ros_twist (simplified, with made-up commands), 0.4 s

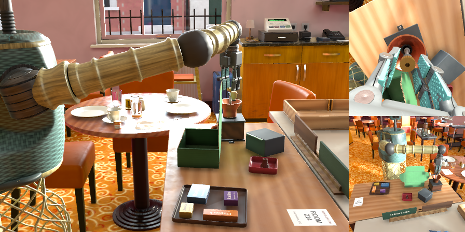R 894 -23 1031, 1 0 -100, 45 -90 0, 37. Base. Camera 18 -1481 1408, 37 88 -29, 92 -39 -2

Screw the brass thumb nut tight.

twist: {linear: {x: 0.000, y: 0.000, z: -0.001}, angular: {x: 0.00, y: 0.00, z: 0.01}}
gripper: {position: 0.016}
cmd_vel: {linear: {x: 0.000, y: 0.000}, angular: {z: 0.000}}
